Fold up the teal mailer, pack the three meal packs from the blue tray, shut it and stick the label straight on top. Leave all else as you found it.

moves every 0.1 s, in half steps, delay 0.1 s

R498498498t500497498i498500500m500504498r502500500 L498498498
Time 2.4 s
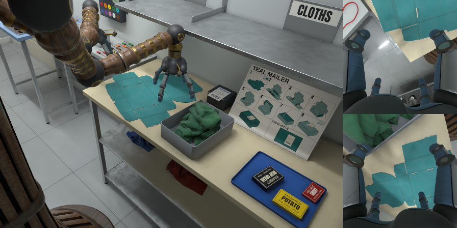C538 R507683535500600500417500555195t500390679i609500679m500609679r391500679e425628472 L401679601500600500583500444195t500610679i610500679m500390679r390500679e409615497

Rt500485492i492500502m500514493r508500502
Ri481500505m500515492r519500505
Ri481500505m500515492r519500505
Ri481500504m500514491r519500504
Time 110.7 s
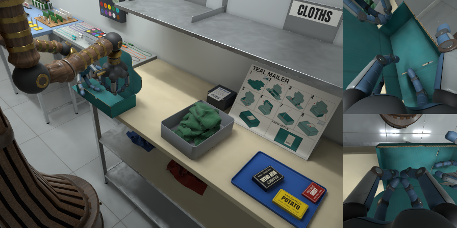C538 R432692541488598518498482598007t500486675i512500673m500512673r488500673e388616439 L407703573572552453445499416178t500623674i515500679m500425679r454499679e303616533

R467522529522498522500t500513493i482500488m500482488r518500489 Lt500498501
R478542520517500516500t500506497i490501494m500490494r510501495 Lr484496501
R487562509509500509500t500491505i511500507m499510507r489500507 Lr485497501
R494566503t500493504i508500505m499508505r491500505 Lr485498502
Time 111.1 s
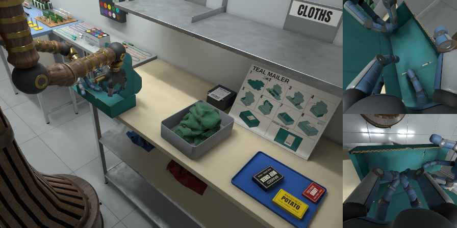C538 R426703546476593529500470595010t500484676i513499676m500514676r487499676e389616440 L407703573572552453446499416176t500621675i515500679m500425679r455499678e303616533

R498560500t500494504i510500505m499509505r490500505 Lr483499502
R500544498i505500502r495500502 Lt500501500r482500503
R500530498 Lt500504498r482500503
R498522498i500501501m501500500r500501501 Lt500507496r482500503
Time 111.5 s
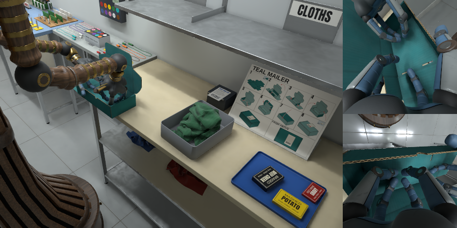C538 R426711546476593529500470595020t500480679i520499679m499520679r480499678e389616442 L407703573572552453446499416178t500623674i515500679m500425679r454500678e303616533

R498518498 Lt500508495
R498512500 Lt500499500r483499502
Lt500494503r483498502
Rt500495502 Lt500493504
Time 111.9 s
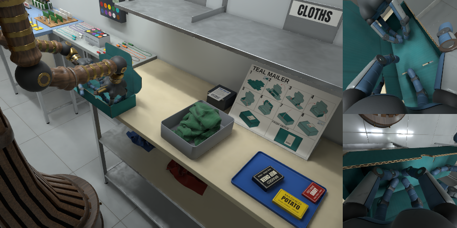C538 R426713546476593529500470595017t500484677i520500679m500520679r482501678e390616443 L407703573572552453445500416179t500624673i515500679m500425679r454500679e303615533

Rr498499501 Lr483498502
Rt500494503 Lt500498501
Rt500494504r497499501 L496498502
Rt500493504 L491486509t500502499r484497502
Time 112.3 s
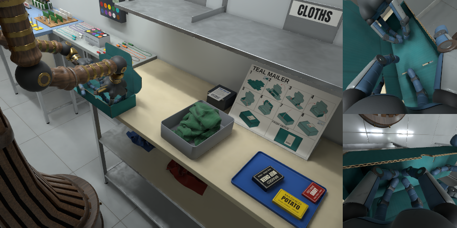C538 R426713546476593529500470596017t500483677i520500679m500520679r482501678e390616443 L407703573572551453445500416176t500621675i515500679m500425679r451500679e303616533

Rt500492504r497498501 L478480524t500501500r485498501
R498510500 L460478538r488499500
Rt500491504r497498501 L449476547t500499501r493502498
Rt500491505 L445474551t500499500r500502499
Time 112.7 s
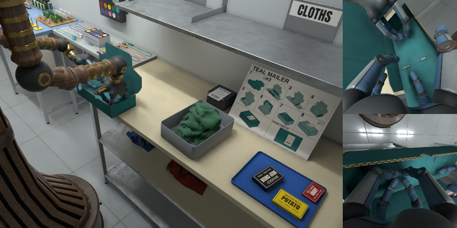C538 R426713546476593529500470596018t500483677i520500679m500520679r481500678e390616443 L398697582572550453445500416177t500622675i515500679m500425679r435499679e302616533

Rt500491505 L443472553r504502499
Rt500490505r497499502 L442472555t500501499r505501500
Rr497500502 L454476544
Rt500489505 L469482529
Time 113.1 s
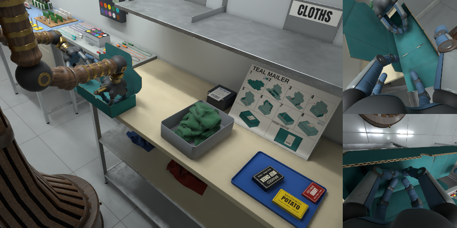C538 R426712546476593529500470596018t500482678i520500679m500520679r481499679e390616443 L387692592573550453446500416177t500622674i515500679m500425679r439500679e302615536

L485492515
Rt500489506
Rr497501502
Rt500488506 L500498498
R498512498r497501501 Lt500490503m500505500r510500500
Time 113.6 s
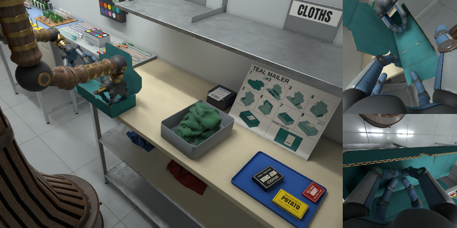C538 R426712546476593529500470596018t500482678i520500679m500520679r480499679e390616443 L385691594572550453445500416178t500622674i515500679m500425679r440500679e303615537

Rt500487505 Lt500477508r507500502
Rr497501501 Lt500467510r507500502
Rr498501501 Lt500466507m500502500r507500502
Rt500487506 Lt500468504r507500502
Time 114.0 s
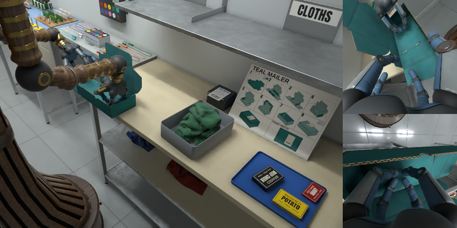C538 R426712547476593529500470596019t500481678i520500679m500520679r479500679e390616443 L385691594572550453445500416139t500588684i515500679m500429679r449500681e303615537

Rt500487506 Lt500472502r507500502
Lt500477501r508500502
Rr499500500 Lt500478500r508500501
Rt500486506 Lt500479499r508500501
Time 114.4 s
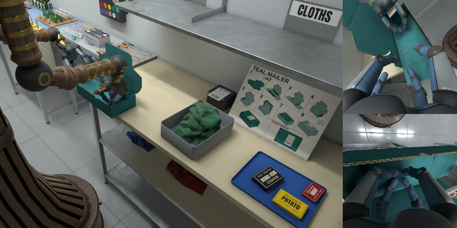C538 R426712547476593529500470596019t500481678i520500679m500520679r479500679e390616443 L385691594572550453445500416105t500554686i515500679m500430679r458500684e303615537

Lt500479498r508500501
Rr501500500 Lt500479496r509500500
Lt500479495r511500498
Lt500481495r513500497
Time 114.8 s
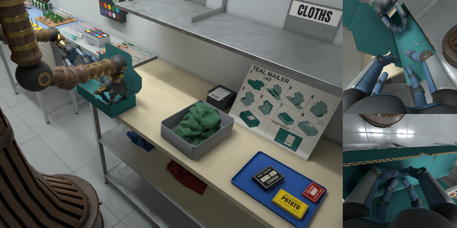C538 R426712547476593529500470596019t500481678i520500679m500520679r479500679e390616443 L385691594572550453445500416081t500530683i515500679m500430679r466500684e303615537

Lr513500497
L500500502504504498500r512500496
L501502506508510497500r509500497
L505504513513516493500
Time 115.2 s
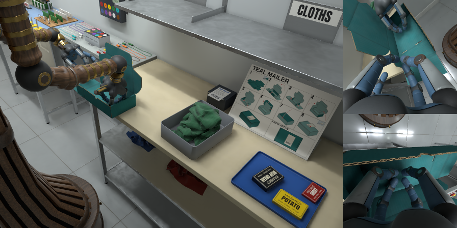C538 R426712547476593529500470596019t500481678i520500679m500520679r480500679e390616443 L385691594571550452442503418065t500515679i515500679m500430679r482500680e304615538

L504506517519520492500
L504506519523524492500
L506504519523526492500
L506504519523526490500
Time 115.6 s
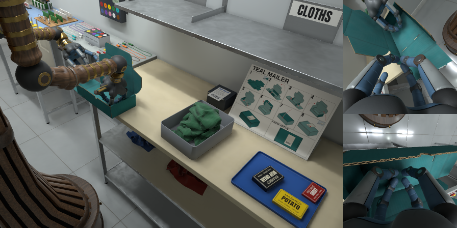C538 R426712547476593529500470596019t500481678i520500679m500520679r480500679e390616443 L386693599566553448430519431065t500515679i515500679m500430679r485500679e309614545

L504506519523526490500
L506506521523524490500
L506506521523524490500
L504506519525526492500
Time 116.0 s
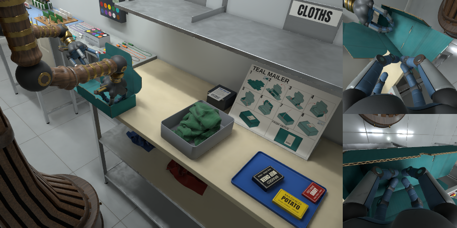C538 R426712547476593529500470596019t500481678i520500679m500520679r480500679e390616443 L387694603561557445422534448065t500515679i515500679m500430679r485500679e314612552

L506504519525526492500
Rt500487506 L506504519523526490500
L506504519523524490500
L506506519523524492500
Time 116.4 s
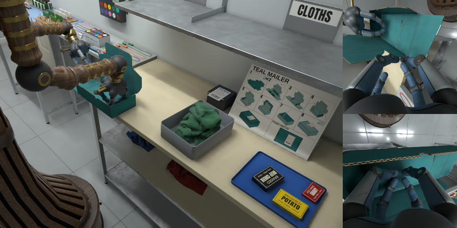C538 R426712547476593529500470596019t500481678i520500679m500520679r480500679e390616443 L388696608554563444417549474065t500515679i515500679m500430679r485500679e317611557

L506506519523526490500
L504506519525526490500
L504506519525524490500
L506504519523524490500
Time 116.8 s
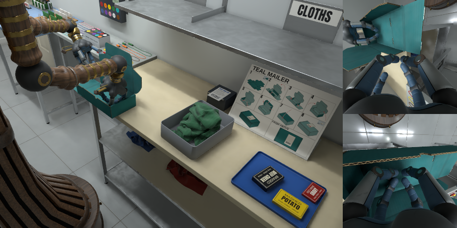C538 R426712547476593529500470596019t500481678i520500679m500520679r480500679e390616443 L389698612549569446418558500065t500515679i515500679m500430679r485500679e320609561

L506504519523524492500
L506504519523524492500
L506506519525526490500
L504506519525526490500
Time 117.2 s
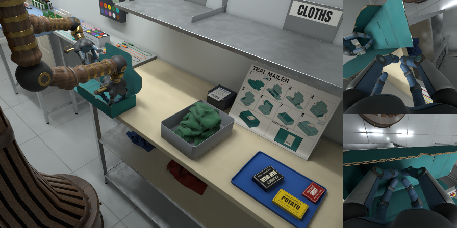C538 R426712547476593529500470596019t500481678i520500679m500520679r480500679e389616443 L390699616544574449424561522065t500515679i515500679m500430679r485500679e321608563

L504504519523524490500
L504504519523524490500
L504506517523524490500
L507506515523524490500
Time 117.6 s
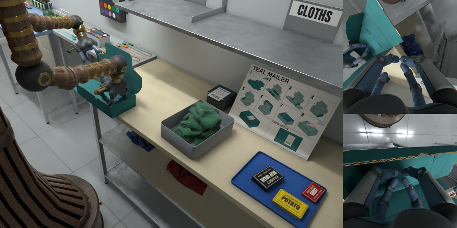C538 R426712547476593529500470596019t500481678i520500679m500520679r480500679e389616443 L391701621541579454436560547065t500515679i515500679m500430679r485500679e322608565

L507506513521524492500
L515514495517518494500
Rt500487505 L524522476513512495500
L530528459510508499500
